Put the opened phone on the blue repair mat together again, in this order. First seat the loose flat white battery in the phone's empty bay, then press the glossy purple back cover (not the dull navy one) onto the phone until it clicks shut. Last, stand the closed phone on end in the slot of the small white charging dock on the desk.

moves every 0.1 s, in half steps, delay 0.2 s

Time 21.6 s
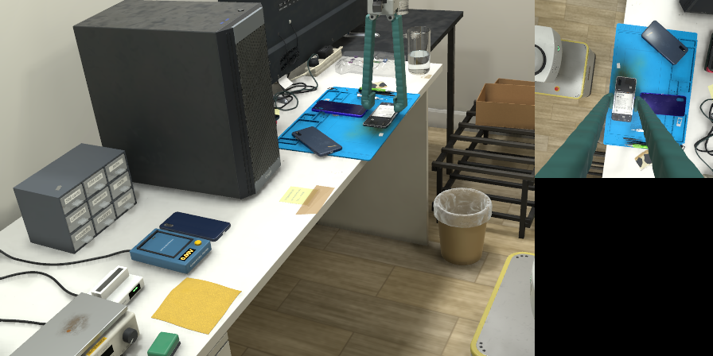C528 R563716750496600493412500547064e652561674

hold
hold
hold
hold
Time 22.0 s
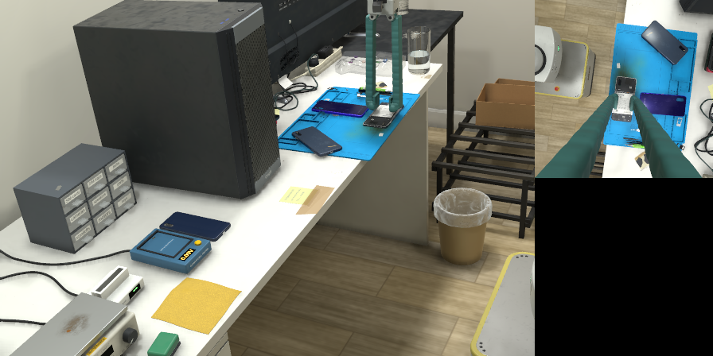C528 R563716750496600493412500547029e652561674

hold
R500502500
R499508498
R497514497
R497516497
R499514498
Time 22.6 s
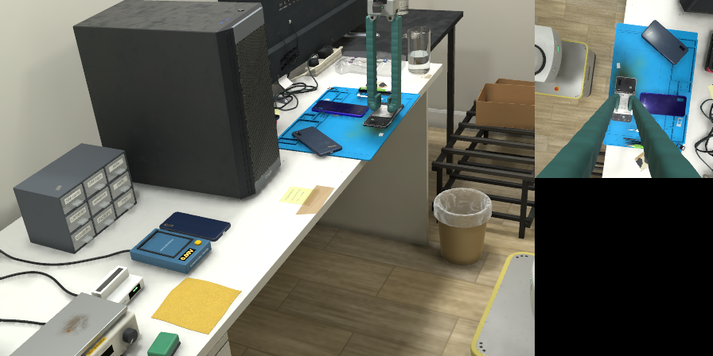C528 R563717749496600493412500547028e651561674

R499516498
R500518500
R500520500498500501500
hold
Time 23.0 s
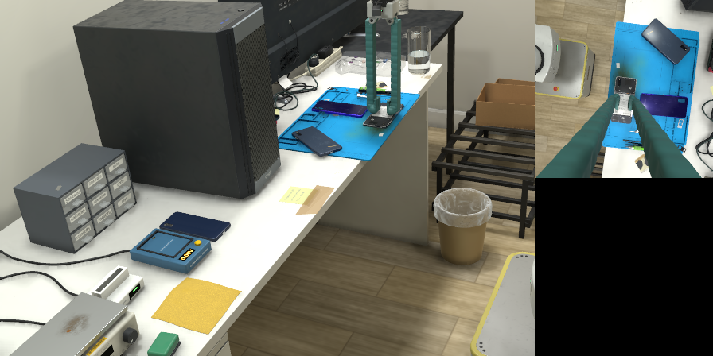C528 R563719749496600493412500547028e651561674

hold
R500512500
R500504500
R498490501496504501500
R494474502495510504540
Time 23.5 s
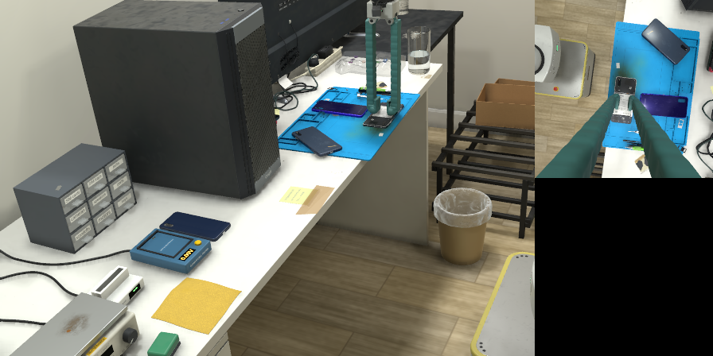C528 R563719749496600493412500547028e651562674

R485470506490520508540
R476478511485532510540
R469492514482542514540
R466496517481548518540
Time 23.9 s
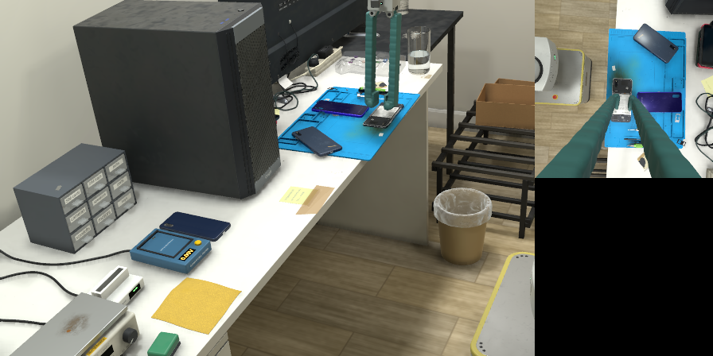C528 R559714750490599487420500560028e652562677

R464496518483552522540
R462496519483552524540
R462494517486550525540
R462496519490550525540
